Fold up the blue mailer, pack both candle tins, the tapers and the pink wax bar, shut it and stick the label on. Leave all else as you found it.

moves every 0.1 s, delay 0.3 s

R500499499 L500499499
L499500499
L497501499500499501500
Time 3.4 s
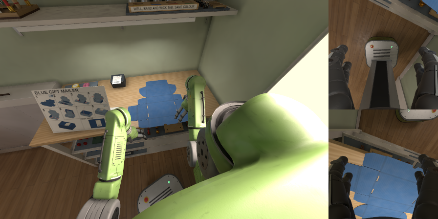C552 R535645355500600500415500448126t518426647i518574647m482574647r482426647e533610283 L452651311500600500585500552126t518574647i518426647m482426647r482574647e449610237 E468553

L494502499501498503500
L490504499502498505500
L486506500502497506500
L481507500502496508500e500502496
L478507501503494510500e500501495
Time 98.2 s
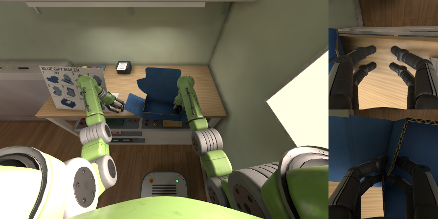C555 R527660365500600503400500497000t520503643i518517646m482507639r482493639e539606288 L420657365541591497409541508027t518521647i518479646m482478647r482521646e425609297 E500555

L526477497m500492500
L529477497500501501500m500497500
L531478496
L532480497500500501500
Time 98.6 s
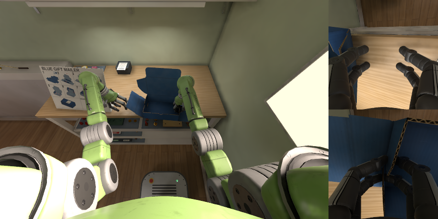C555 R527660365500600502400500497000t520503643i518517646m482507639r482493639e539606288 L427649365540592497409540509059t518538647i518463646m482463647r482537646e429606296 E500555

L534485497
L536489496500500501500
R501502499 L537492496500500502500
L537495496500500505500i500499500
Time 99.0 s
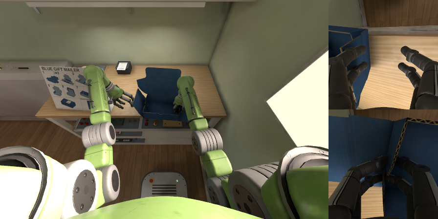C555 R527660365500600502400500497000t520503643i518517646m482507639r482493639e539606288 L439641364538592497408538509063t518540647i518461646m482460647r482540646e435601293 E500555

L536500496500500509500
L534504497501500512500i500498500
L530511497501500515500
L525518497501500517500
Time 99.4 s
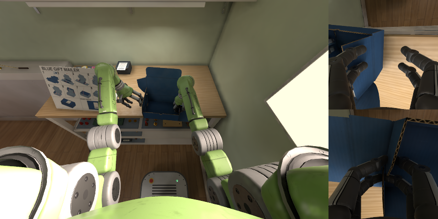C555 R527660365500600502400500497000t520503643i518517646m482507639r482493639e539606288 L453637362534594497407535509063t518540647i518461646m482460647r482540646e442600291 E500555

L518525497501500518500m500497500
L512528498502500516500i500497501
L506520499501501510500i500497501m500496500
Li500499500m500495500e503488494
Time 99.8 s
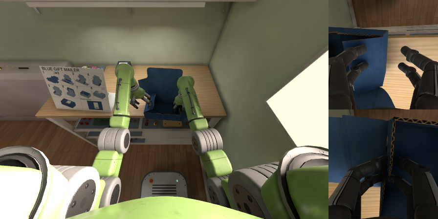C555 R527660366500600503400500497000t519503643i518517646m482507639r482493639e539606288 L464641361515599499402515509063t518540647i518461646m482462647r482540646e450604289 E500555

Li500501500
L498502499500500501500m500499500
Li500502500m500501500
Li500503500
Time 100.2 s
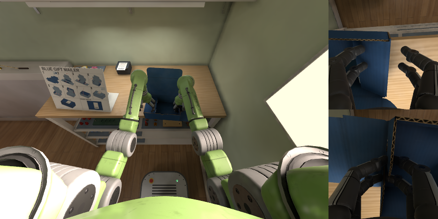C555 R527660366500600503400500497000t519503643i518517646m482507639r482493639e539606288 L467648361500600500400500510066t518540647i518458647m482459646r482540646e454609288 E500555

Rt499500499i500491498m500492496r500508496 L499502499t500497500m500503500r500497500
Ri500497500m500497499r500503499 L502505502501499499500t500495500i500505500m500505500r500495500
Rt500500499i500501500m500501500r500499500 L505510504502499497500t500495500i500505500m500505500e500504501
R500501499t500501500i500502500m500501500r500499500 L502514504503499495500t500495500i500505500m500505500r500495500e497508496
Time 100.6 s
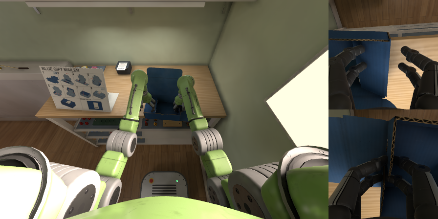C555 R527660366500600502400500497000t519503643i518517646m482507639r482493639e539606288 L467649361500600500400500510066t518540647i518458647m482459646r482540646e455609288 E500555

R500497499t501499500i500503500m500502500r500499500 L497518501505500494500t500495500i500505500m500505500r500495500
R500483499t500498500i500503500m500502500r500498500 L493518499506500492500t500495500i500500501m500500501r500495500
R498469499t500491501i500506500m500508502r500493502 L492516498507499491500t500495500i500499500r500495500
R493462500501500503500t499482503i500507501m500513505r500486505 L492514498506499491500t500495500m500498500r500495500
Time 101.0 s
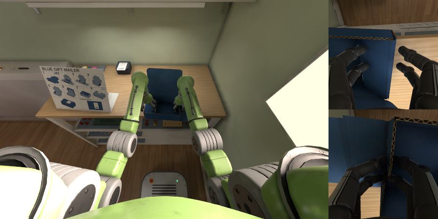C555 R527660365500600502400500497001t519501642i518518646m482508639r482491639e539607288 L469652362504600502400504509057t518535647i518462646m482463646r482535646e454611288 E500555

R485464502500501506500t499482503i500504500m500513505r500486505 L493512498506499492500t500495500r500495500
R471472507500502511500i500501500m500509504r500490504 L495508498504499494500t500495500r500495500
R457481511501502517500t500494501i500498500m500504503r500496503 L496505499503499496500t500495500r500495500
R450487512501503520500i500496500m500500502 Lt500495500i500501500r500495500
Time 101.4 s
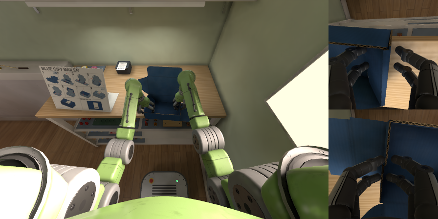C555 R526650365499600503400499497015t519493644i518523646m482515641r482485642e539601288 L467658362516598511401515509051t518529647i518461647m482463647r482529646e451618282 E500555

R449487512501503520500m500498501r500502501 Lt500500499r500495500
R449490511501503520500r500503500 Lt500501500r500495500
R449492511501503521500r500503500 Li500501500r500495500
R449495511501504521500 Lt500499500i500502500m500501500r500499500
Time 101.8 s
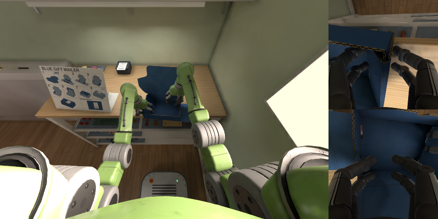C555 R510641370479598504402479500028t518480646i518524646m482524646r482475646e537596293 L466660363522596515403521509047t518523647i518461646m482463646r482524646e449621279 E500555

R449497512502504521500 Lt500489497i500516498m500516498r500486495
R449499512502504521500r500501500 Lt500480492i500531492m500530492r500472487
R452499511502503520500 Lt500475489i500539488m500538487r500464481
R469499506502502514500 Lt500483492i500528490m500529489r500473485
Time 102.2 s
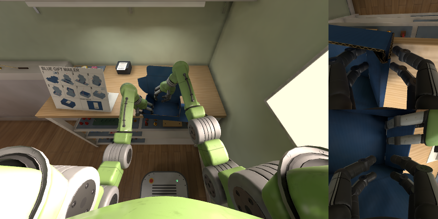C555 R488637375453588506412453504026t519480646i518521646m482522646r482478646e535596296 L466660362522596515403521509048t518524647i518461646m482463646r482521647e449621278 E500555

Lt500485495i500523492m500527489r500476488
hold
hold
Li500521490m500526488
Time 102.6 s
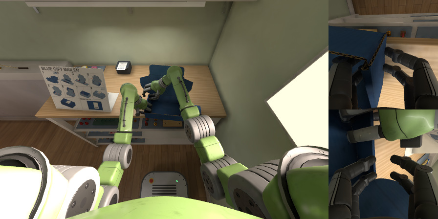C555 R470637379434574510426433507026t519480646i518521646m482521646r482479646e532599298 L466660362522596515403521508010t518507640i518482643m482480643r482505641e449621278 E500555

Lt500489494i500522490
Lr500479488
hold
hold
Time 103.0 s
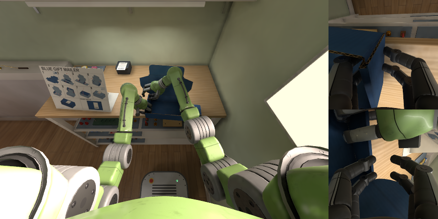C555 R469637379432573511427432506026t519480646i518521646m482521646r482479646e532600298 L466660362522596515403521509008t518505642i518482644m482481644r482504642e449621278 E500555

hold
R501499498 L500498498
R501499497 L499498498
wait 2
Li500523489m500527487r500480489
hold
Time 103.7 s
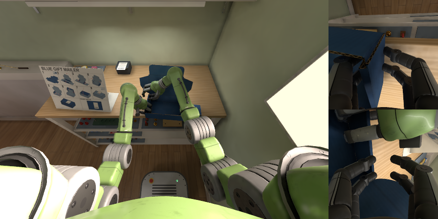C555 R470637379432573511427432506026t519480646i518521646m482521646r482479646e532600298 L465660362522596515402520508008t518506642i518482644m482481644r482504642e449620278 E500555

R498501498500499500500t500504500i500496500m500496500r500504500 L500499497
R493504495500498500500 L498499493500497500500
R488507492500496500500t500504500i500496500r500505500 L496499490500495500500
R486509491500495500500t500504500i500496500m500496500r500505500 L495499489500494500500
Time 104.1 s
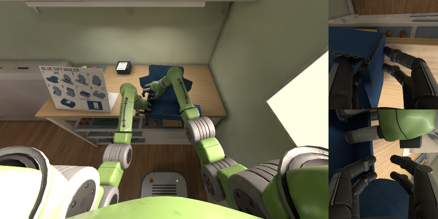C555 R470637379432573511427432506026t519480646i518521646m482521646r482479646e532600298 L465660362522596515402521508008t519506642i518482644m482481644r482504642e449620278 E500555

R489510492500496500500t500504500i500496500m500496500r500505500 L495499490500495499500
R493511494500497500500t500504500i500496500r500505500 L497500492t500490495
R498512496t500504500i500496500m500496500r500505500 L499501495501498500500
R501512498t500503501i500496500m500496500r500505500 L500500498501499500500
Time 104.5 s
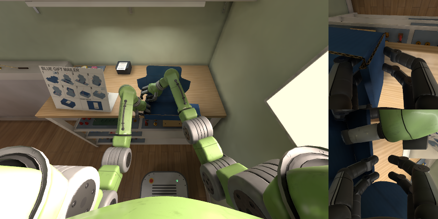C555 R465640376432573507427432502015t519485646i518516646m482517646r482485646e530600298 L464660359520597516402520502008t519506642i518482644m482481644r482504642e449621275 E500555

R503512498t500502501i500496500m500496500r500505500 L499500499
R503510499t500500502i500496500m500496500r500503500 L498499499
R503510499t500499503i500495500m500496500r500502501 L497499499
R503512499m500496501r500500502
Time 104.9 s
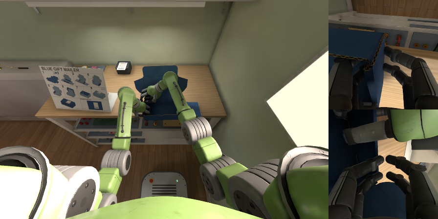C555 R464644376432573506427432501000t519496644i518512646m482512646r482493645e530602298 L463661357520596517402520500008t519506642i518482644m482482644r482505643e448622272 E500555

R505516499i500493499m500495500
R506519499i500491498m500493499 L499498500
R506521498t499496502i500488495m500489495r500501500
R504519498t499503499i500473487m500474487r500512494
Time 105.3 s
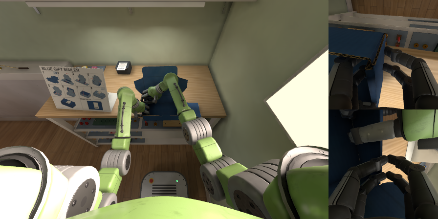C555 R464645376431572506428431501000t519503643i518514648m482512648r482500644e530603298 L462661358520596517402521500008t519507643i518483643m482482644r482505643e448622273 E500555

R502517498t499509494i500461476m500462476r500521485
Rt499510494i500458474m500459474r500522484
Rt499506497i500462479m500464479r500518489
hold
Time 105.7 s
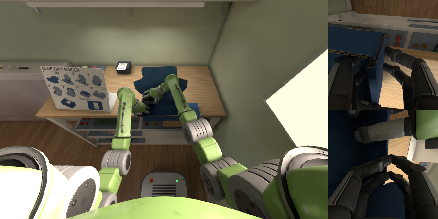C555 R466648377431572506428430500000t519509639i518515649m482514649r482505641e531604299 L462662358520596517402520500008t518507643i518483643m482482644r482505643e448622273 E500555

hold
R500509497 L501496500t500491495i500517491m500523488r500484492
R498504497t499505498i500464481m500466481r500516491 L501495500t500495497i500512494m500518491r500489495
R496500497t499503499i500468484m500470484r500513493 L502495500t500497499i500508496m500514493r500493497
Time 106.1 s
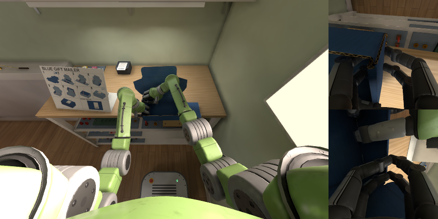C555 R466648377430571506428430500000t519509639i518515649m482514649r482505641e531604299 L462662358520596517402520500008t518507643i518483643m482482644r482505643e448622273 E500555

R495496497t500501500i500471486m500473486r500511494 Lt500499499i500505497m500510495r500494498
R495492497i500474488m500475488r500509495 L502496499t500499500i500503498m500508496r500495498
R496489497t500500501i500476489m500477489r500508496 L502497498t500499500i500502499m500506497
Ri500478489m500478489r500507496 Lt500500501m500505498r500494498
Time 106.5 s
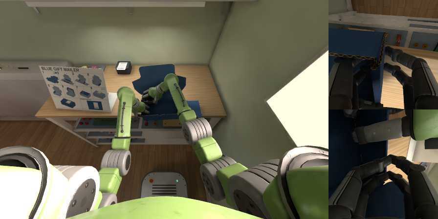C555 R465647376431572506427431501000t518508640i518514649m482512649r482504642e530603298 L462661357520596517402520500010t519509644i518483643m482483643r482507644e448622272 E500555

R500496499t500501500i500479490m500479490r500507497 L501500498i500501499m500505498r500495498
Rt500501500m500480490 Li500501499m500505498r500496498
Rt500500501i500480490r500507497 Lm500504498
Rm500481490r500506497 Li500501500r500496499
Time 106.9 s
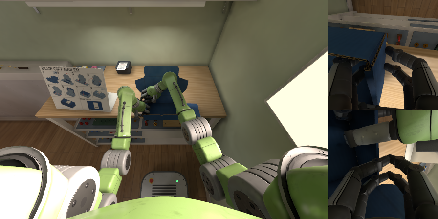C555 R463644375432573506427432501000t519505642i518513649m482512649r482503642e530602298 L463660357520596517402521500013t519510644i518481643m482481644r482508645e448622273 E500555

Rt500497501i500485493m500485493r500502499 Lt500500499
Rt500493503i500491496m500491496r500497502 Lt500493496i500510497m500513495r500488494
Rm500492496r500497502 Lt500485492i500522491m500525489r500476487
Ri500492496r500498501 Lt500485492i500523490m500526488r500475486
Rt500495502 Lt500488494r500478487
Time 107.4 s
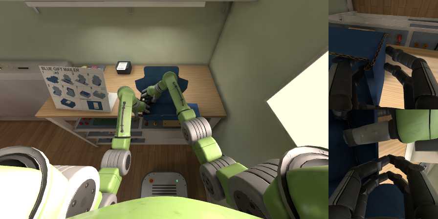C555 R463644375432573506427432501000t519505642i518513649m482512648r482502642e530602298 L463660357520596517402521500015t519510645i518480644m482480644r482508645e448622272 E500555

Ri500493497
Rm500495498
hold
hold
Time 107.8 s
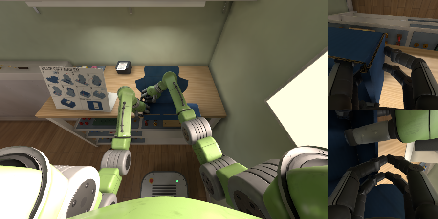C555 R463644375432573506427432501000t519500643i518511648m482509647r482497645e530602298 L463660357520596517402521500006t519506642i518485642m482484643r482505643e448622272 E500555

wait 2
R501501499t500499500r500502499 L500499499
R501502499 L499500499
R502503498i500495498 L498500499
R502504498t500502500i500490495m500490496r500507497 L497500499
R503505499t500505499i500486493m500486494r500511495 L497500499
R503507499i500485493 L497500499
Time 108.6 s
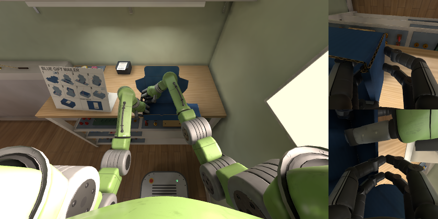C555 R463644376432573506427432501000t519498643i518510648m482509647r482496645e530602298 L463660357520596517402521500006t519506643i518485642m482484643r482505643e448622272 E500555

R504510499 L498500499
R505514498 Li500517492m500524488r500480488
R507518498m500484493
R507521499i500482492r500507497
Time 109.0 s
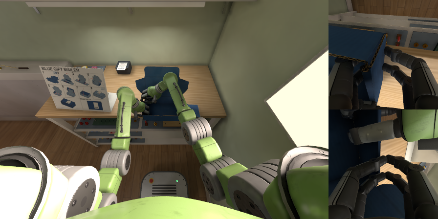C555 R464645376432573506427431501000t519501643i518511648m482509647r482499644e530603298 L462661358520596517402521500006t518507643i518485642m482483643r482504643e448622273 E500555

R506520499t499499502
R505518498r500504499
hold
Lr500481489
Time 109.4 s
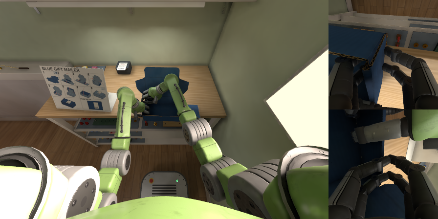C555 R465647376431572507428431500000t519507640i518514648m482513648r482504641e531604299 L462661358520596518402520500005t518507643i518486642m482484643r482504643e448622273 E500555

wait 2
R505519498t499497503i500477491m500478491r500504499 Lt500493496i500511495m500518491r500487493
R506522498t499497502m500477490 Lt500496498i500506498m500514494r500491496
R506524498i500476490 Lt500497499i500503499m500512496r500494498
R507525498 Lt500498499i500501499m500510496r500495498
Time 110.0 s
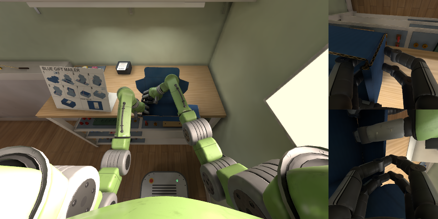C555 R465647377431572507428430500000t519509640i518515649m482514649r482506641e531604299 L462661358520596518402520500005t518507643i518486642m482483643r482504643e448622274 E500555

R506525499 Lt500499499i500500499m500508496r500496498
Lt500500499i500500499m500508496r500497498
L499498502t500501500i500499500m500507497r500498499
Rr500499502 Lm500506497r500499499
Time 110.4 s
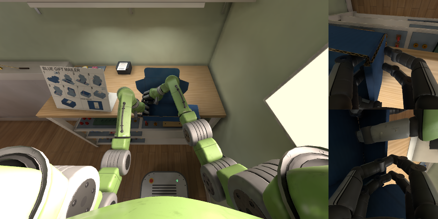C555 R466648377430571507429430500000t519511638i518517649m482517649r482509639e531605299 L462661358520596517402520500007t518507643i518484643m482482644r482504644e448622274 E500555

Rt499494505 Lt500496500i500503500m500510497r500494499
L499499502t500495500i500505500m500509497
Lt500494498m500508498r500489495
Lt500494498
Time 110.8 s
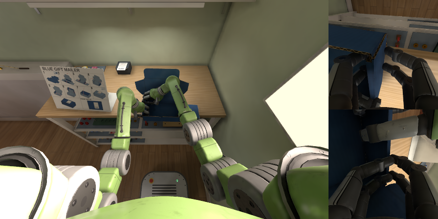C555 R466649377430571507429430500000t519512637i518518649m482518650r482511638e531605299 L461661358520596517402521500010t518509643i518483643m482482643r482505644e447622274 E500555

R503516498t499493506i500475489m500474489r500497503 Lt500496498i500503499m500506498r500493496
R505508498t499482509i500487494m500487494r500485507 Lt500499500i500501499m500502499r500499499
R508500498t499463510i500508497m500508497r500465509 L500499502t500502501i500500499m500500499r500502501
R517492493499500497500t500454509i500521497m500521497r500459509 L500493501i500499500m500499500r500503501
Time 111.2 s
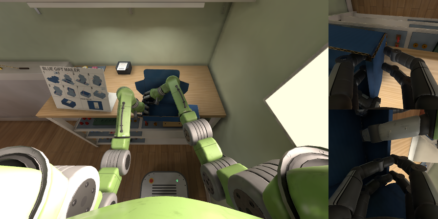C555 R467649377430571507429430500000t519512637i518518650m482518650r482511638e531605300 L461661358520596517402521500007t518506644i518484644m482482644r482503644e448622274 E500555

R526485487499500497500i500525498m500527498r500457504 L500486500t500503500i500499500m500499500r500503501
R535476480500499497500t500480500i500519499m500520499r500475501 L500476498t500503500i500497500m500498500r500503500
R543475474500499496500t500490500i500508500m500508500 L500470496t500510500i500493501m500493500r500509500
R547476471499499496500t500495500i500502500m500502500 L500468497t500517501i500485502m500486501r500520501
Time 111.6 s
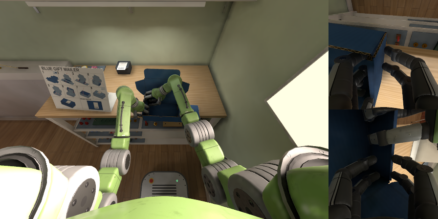C555 R472647374432573506427432501039t518474647i518528647m482528647r482479647e533605296 L461659357520596517402521500010t518509645i518483644m482480644r482506645e448621272 E500555

R548478473499499496500i500499500 L502470499499500501500t500521502i500480503m500481502r500525502
R549482477499499496500i500499500m500499500 L508474505498501502500t500521502i500478502m500479502r500526502
R551486481498499496500e516499488 L517480510496501505500t500515501i500485501m500486501
R554492487498499496500e516503495 L530490517493501509500i500493500m500493500r500510500
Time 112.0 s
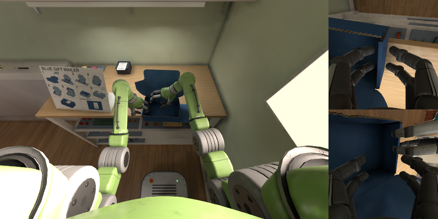C555 R488638365436576505424436501065t518460647i518541647m482541647r482460647e539604288 L461647357520596518402521500032t518522646i518473645m482471645r482518645e448617275 E500555

R557497492499499496500e516503500 L540497522490501512500i500499500m500500499
R559501494499499495500 L542503523490502512500i500502500m500503500
R559502493498499495500 L537506519492502510500i500504500m500504500
R558504492498499495500 L523515510496501506500m500504501
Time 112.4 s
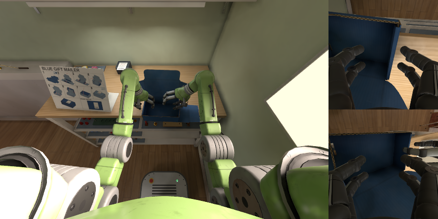C555 R509633358440580504420440501064t519460647i518540647m482540647r482460647e546604281 L469641362512599510401512500067t518539647i518456647m482455647r482539647e451609283 E500555

R557505492499499496500 L510522503m500503500e508512506
R556506493500499495500e510496503 L502528498e502521500
R555506493499499495500 L501528498
R554507494499500495500 L502528499
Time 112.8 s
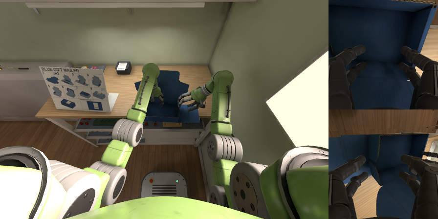C555 R533635355444583502417444501064t519460647i518540647m482540647r482460647e551602279 L481646368499600499400499501065t518540647i518459647m482459647r482540647e461601296 E500555

R548511493499500496500 L502526500
R531520490499500496500 L501522499
R514527487500499497500 L500517499
R503531485500499497500 L499515498
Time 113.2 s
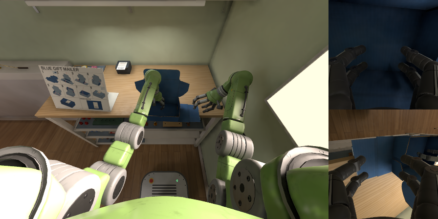C555 R556637353449586501414449501064t519460647i518540647m482540647r482460647e559598281 L483656369500600500400500501064t518540647i518460647m482460646r482540647e462607296 E500555

R500529486e496515489 L498512499
R499518492 L498510498
hold
R499501501500500499500
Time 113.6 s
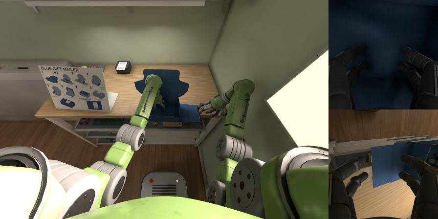C555 R562648348452588500412452501064t519460647i518540647m482540647r482460647e560604278 L483662369500600501400500501064t518540647i518460646m482460646r482540646e461611295 E500555

hold
hold
Lr500500501
hold
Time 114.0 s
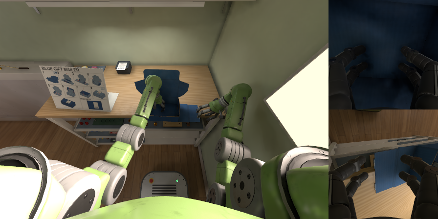C555 R562652347453588500412453501064t519460647i518540647m482540647r482460647e560606277 L483663370500600501400500501064t518540647i518460646m482460646r482540646e461611296 E500555

R498500502
hold
R498500502 Lm500499501
Li500500502
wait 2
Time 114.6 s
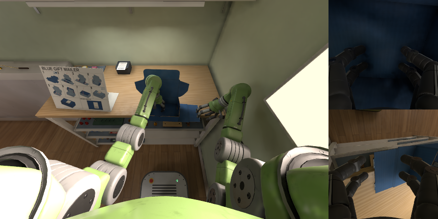C555 R561652348453588500412453501064t519460647i518540647m482540647r482460647e560606278 L483662370500600501400500501064t518540647i518460646m482460646r482540646e461611296 E500555

R495513500500502500500 Lt500500499
R491527500500504500500 Lr500501501
R488536500499505500500 Li500501501
R487532500500504500500
